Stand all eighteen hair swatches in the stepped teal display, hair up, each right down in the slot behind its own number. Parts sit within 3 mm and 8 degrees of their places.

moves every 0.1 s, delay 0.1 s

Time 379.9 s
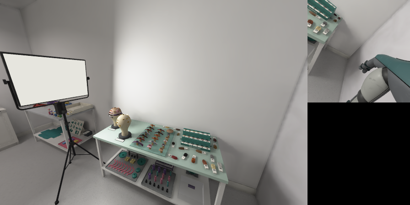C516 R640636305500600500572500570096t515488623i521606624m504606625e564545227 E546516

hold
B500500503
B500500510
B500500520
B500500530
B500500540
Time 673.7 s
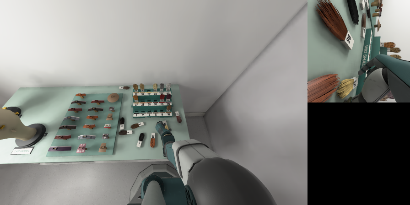C557 R523673312545573552424499565044t515506625i515587625m507544574e526548243 E589557

Ri500494500
Rt501503500i500494500
Rt501503500i500495500
Rt501503500i500495500
Rt501504500i500495500
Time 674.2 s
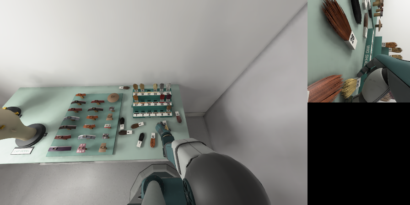C557 R523674312545573552424500565035t514511625i515578625m507544574e526548243 E589557

Rt501504500i500496500
Rt501504500i500496500
Rt501505500i500496500
Rt501505500i500496500
Rt501505500i500496500
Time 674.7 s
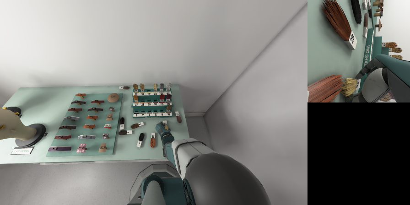C557 R523674312545573552424500565027t515516625i515571625m507544574e526548243 E589557

Rt501505500i500496500
Rt501505500i500496500
Rt501505500i500496500
Rt501506500i500496500
Rt501506500i500496500
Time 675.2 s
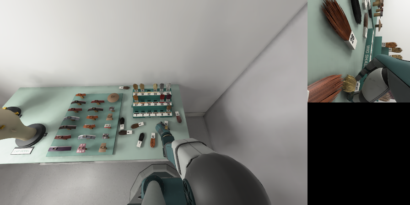C557 R523674312545573552424500565018t515522625i516565625m507544574e526548243 E589557

Rt500506500i500495500
Rt501503500i500499500
Rt501502499m500500499
R500500500499500500500i500499499
R500499501496503503500
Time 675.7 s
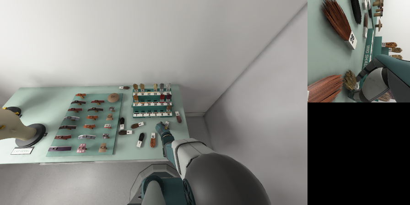C557 R523674311545573552424500565013t515525625i515564626m507544574e526548243 E589557

R500498502492507507500t500501500m500500499
R500497503490510510500
R501497503489513512500
R501498503489515514500
R501498503489517514500
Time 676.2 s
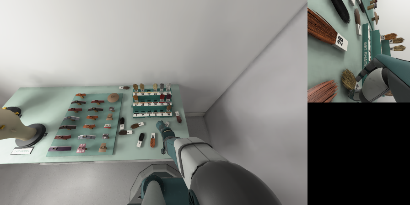C557 R523674312538587532437499577013t515525624i515563625m507544573e528545239 E589557

R502498503490517514500
R502499502492518514500
R502499502494518514500
R502499502495517513500
R502499501496515511500
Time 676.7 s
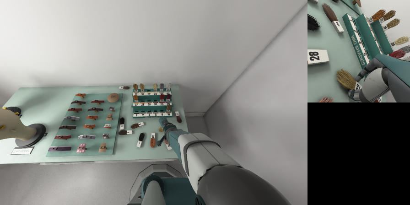C557 R523673312520598508466500594013t515526624i515563625m507544573e529545239 E589557

R502500500497512509500
R501500500499507505500
Rt500499500i500501500
Rt500496500i500504500
Rt500494500i500506500
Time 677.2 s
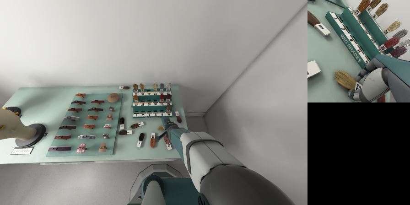C557 R523673312510599502480500598014t515525624i515563625m507544573e530545239 E589557

Ri500508500m500500501
Rt501498500
Rt501500500
hold
R501499500501497497500
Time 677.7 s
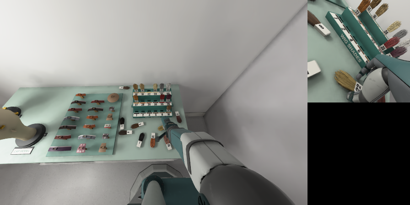C557 R523673312511599502480500598023t515520624i515572625m507544574e530545239 E589557

R501499501502493495500
R502500501502491493500
R502500500502490492500
R502500500502490493500
R501500500502492494500
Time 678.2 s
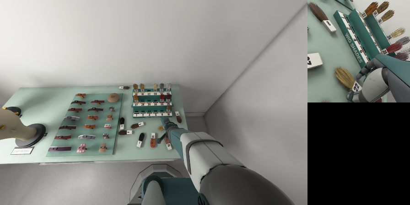C557 R524673313521598508466500594023t515520624i515572625m507544574e530545239 E589557

R500500500501495496500
hold
hold
R500500500500502502500
R500501499499504503500
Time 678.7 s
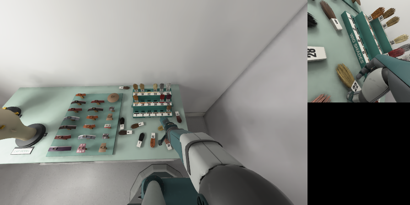C557 R525673313525596510461500592023t515520624i515572625m507544574e529545239 E589557

R500501499499505503500
R500500499499504503500t500506500i500496500
hold
R500501499500501501500i500496500
R500501500t500505500i499496500
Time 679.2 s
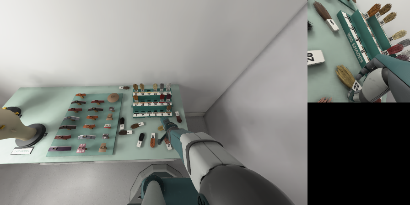C557 R525673312521598507466500594017t515525624i515569625m507544574e530545239 E589557

Ri500496500
Rt501505500i500496500
Rt501505500i501496500m499500501
Rt501506500i500498500
R499501500t501504499i500497499
Rt501508497i500494498m500500497
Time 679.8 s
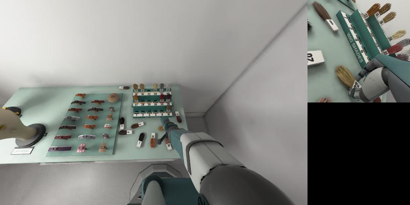C557 R525673312520598507467500594011t514529625i515565625m506544574e530545239 E589557

R500500500t502511497i502490497
R500494500m500500497
R500487500t501507498i501493498m500500497
R503482500500501500500t500504499i500496499m500500497
R509481502501504502500m500500497
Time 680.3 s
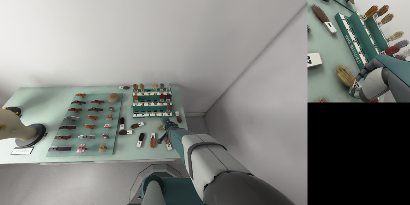C557 R525669312520598507467500594010t515529624i516564625m506544570e530542235 E589557

R525484506503512505500m500500497
R541487510505520508500
R546489511507523510500
R544490510508523511500i500495499
R542491508509523512500t501506499i501494499
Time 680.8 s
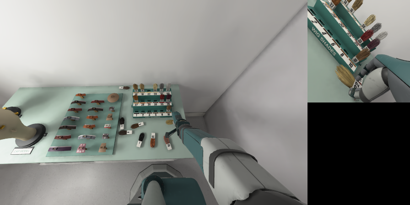C557 R543662317508599512501488599010t515529624i515564625m506544567e537541232 E589557

R541492507509522512500t501507498i501493498m500500498
R541492507510521512500t501508498i501492498
R541492507511521512500t501509498i501491498m500501497
R541492507511521512500t501510497i501490497
R542492507512520512500
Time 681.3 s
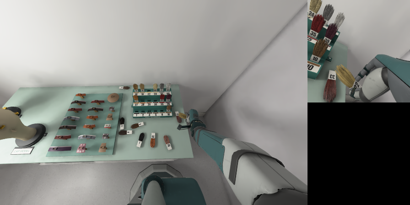C557 R563657322493595531544475586010t515529624i516564625m506545564e544542232 E589557

R544491508512519512500
R544491508511518511500
R541492507509515508500
R536493506507511506500
R522496503504507503500
